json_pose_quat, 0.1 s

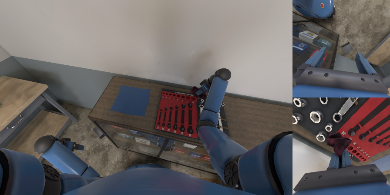R 597 -417 1127, 24 14 -96, -62 78 -4, 11. L 278 450 1003, 12 0 -99, 0 100 0, 94. Base. Camera 104 -3 1743, 60 -3 -80, -5 -100 0
{"right": {"position": [0.597, -0.417, 1.127], "rotation": [0.137, -0.327, 0.934, 0.029], "gripper": 0.011}, "left": {"position": [0.278, 0.450, 1.003], "rotation": [0.061, 0.002, 0.998, 0.001], "gripper": 0.094}, "base": [0.000, 0.000, 0.000]}

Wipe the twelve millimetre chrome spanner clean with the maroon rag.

{"right": {"position": [0.629, -0.410, 1.126], "rotation": [0.113, -0.457, 0.881, 0.043], "gripper": 0.006}, "left": {"position": [0.278, 0.449, 1.003]}}
